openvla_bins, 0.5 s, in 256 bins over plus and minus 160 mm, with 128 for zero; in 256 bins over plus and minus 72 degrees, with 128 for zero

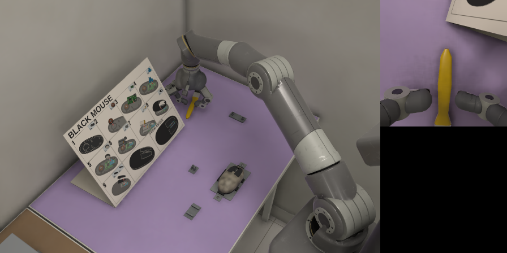R 4 -85 1687, 0 68 73, -96 -21 20, 25, tips 0 -25 158, 30 124 157, 0 23 161, -30 122 159. Base. Camera 1220, 0 -68 -74

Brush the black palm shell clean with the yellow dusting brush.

126 132 132 128 128 128 42 128 128 128 128 128 128 128 128 128 128 128 128 128 128 128
